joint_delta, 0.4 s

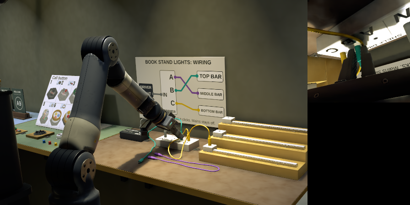R joints -13 37 88 -56 27 78, 647 48 52, 65 -23 -72, 34 94 0, 10. Torso joints 388. Base. Camera -545 -829 497, 75 63 -20, 63 -77 -7

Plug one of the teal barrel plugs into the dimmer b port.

R500500500500500500516 B500500500
